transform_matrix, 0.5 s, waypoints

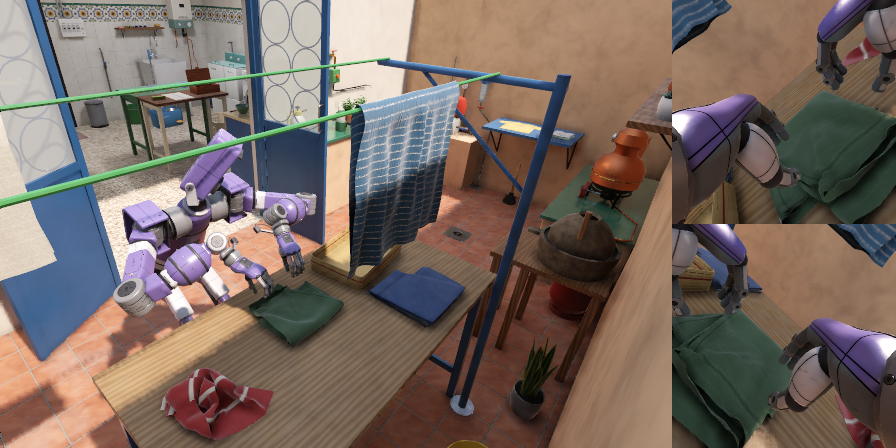R 542 -48 117, 25 8 -97, 91 31 26, 43, tips 15 18 125, 21 76 125, 4 76 126, -13 76 121. L 536 97 117, 25 -8 -97, -92 29 -26, 43, tips 15 -18 124, 21 -76 125, 4 -76 125, -13 -76 122. Base. Camera 1382 -717 995, -54 68 -50, 77 63 4
right matrix: -0.322 0.914 0.247 0.542 0.947 0.311 0.082 -0.048 -0.002 0.260 -0.966 0.117; gripper: 0.043; thumb: 0.015 0.018 0.125; index: 0.021 0.076 0.125; middle: 0.004 0.076 0.126; ring: -0.013 0.076 0.121
left matrix: -0.298 -0.922 0.246 0.536 -0.955 0.288 -0.075 0.097 -0.001 -0.257 -0.966 0.117; gripper: 0.043; thumb: 0.015 -0.018 0.124; index: 0.021 -0.076 0.125; middle: 0.004 -0.076 0.125; ring: -0.013 -0.076 0.122
base: 0.000 0.000 0.000

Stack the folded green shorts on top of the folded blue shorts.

right matrix: -0.246 0.961 0.130 0.608 0.969 0.244 0.028 -0.053 -0.005 0.133 -0.991 0.127; gripper: 0.053; thumb: 0.015 0.012 0.125; index: 0.021 0.082 0.125; middle: 0.004 0.081 0.126; ring: -0.013 0.082 0.121
left matrix: -0.219 -0.968 0.124 0.606 -0.976 0.217 -0.030 0.122 0.002 -0.127 -0.992 0.127; gripper: 0.053; thumb: 0.015 -0.013 0.124; index: 0.021 -0.081 0.125; middle: 0.004 -0.081 0.125; ring: -0.013 -0.081 0.122
